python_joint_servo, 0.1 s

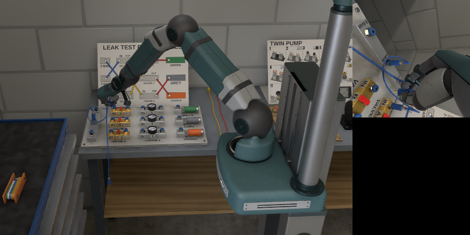R joints 48 49 89 -6 -50, 519 -526 932, -11 -56 -82, 99 -17 -2, 5, tips 15 36 124, 24 54 125, 6 58 126. Torso joints 673. Base. Camera 347 1037 1797, -5 -85 -52, -100 6 0
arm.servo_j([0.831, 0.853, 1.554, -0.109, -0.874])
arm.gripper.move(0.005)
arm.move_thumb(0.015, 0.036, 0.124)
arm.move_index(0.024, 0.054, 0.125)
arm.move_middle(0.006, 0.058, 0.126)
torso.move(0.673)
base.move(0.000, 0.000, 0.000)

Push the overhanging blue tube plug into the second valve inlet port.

arm.servo_j([0.834, 0.916, 1.532, -0.161, -0.877])
arm.gripper.move(0.000)
arm.move_thumb(0.016, 0.049, 0.120)
arm.move_index(0.022, 0.049, 0.124)
arm.move_middle(0.005, 0.052, 0.123)
